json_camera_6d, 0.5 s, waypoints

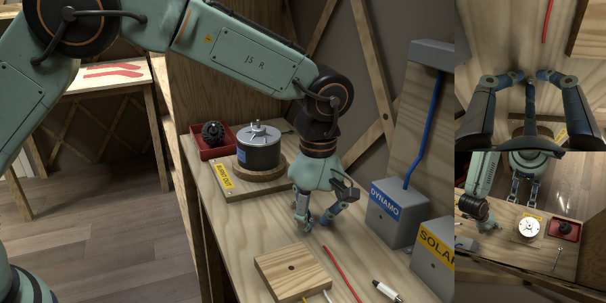R 161 127 635, 7 87 49, -99 -1 15, 24, tips 0 -20 146, 17 10 146, -17 10 146. Base. Camera 442, -6 -87 -48
{"arm": {"position": [0.161, 0.127, 0.635], "rotation": [-0.137, 0.492, -0.860, -0.988, -0.008, 0.152], "gripper": 0.024, "thumb": [0.000, -0.020, 0.146], "index": [0.017, 0.010, 0.146], "middle": [-0.017, 0.010, 0.146]}, "base": [0.000, 0.000, 0.000]}

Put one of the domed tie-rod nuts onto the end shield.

{"arm": {"position": [0.161, 0.127, 0.635], "rotation": [-0.137, 0.492, -0.860, -0.988, -0.008, 0.153], "gripper": 0.010, "thumb": [0.000, -0.013, 0.146], "index": [0.011, 0.006, 0.147], "middle": [-0.010, 0.006, 0.147]}, "base": [0.000, 0.000, 0.000]}
